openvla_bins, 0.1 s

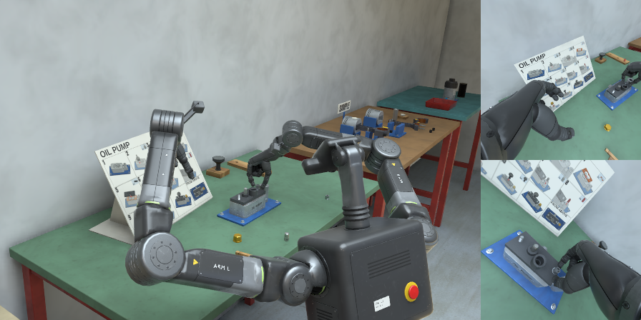R 62 83 1672, -4 94 33, -91 -18 39, 11, tips 15 29 125, 15 66 126, 6 43 72, -10 40 62, -21 39 58. L -158 25 1281, 34 72 60, 66 27 -70, 70, tips 15 -4 125, 24 -89 126, 6 -89 126, -10 -40 66, -22 -39 60. Base. Camera 714, 5 -94 -33

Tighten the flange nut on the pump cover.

128 128 128 130 93 115 28 128 128 128 128 128 128 128 129 129 128 128 128 128 128 128 128 128 128 128 128 128 187 128 128 128 128 128 128 128 128 128 128 128 128 128 128 128 128 128 128
